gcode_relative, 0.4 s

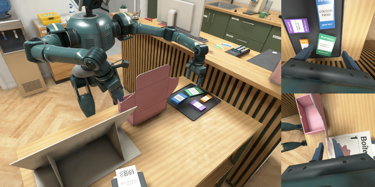R 590 -144 249, 1 35 -94, 100 0 1, 31. L 559 404 96, 0 -1 -100, -97 23 0, 95. Base. Camera 1109 -414 728, -63 47 -62, 58 81 2

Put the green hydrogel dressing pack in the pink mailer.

T2 G91 G1 X11.6 Y14.0 Z-58.6 A0.3 B0.3 C-1.0 S95.0
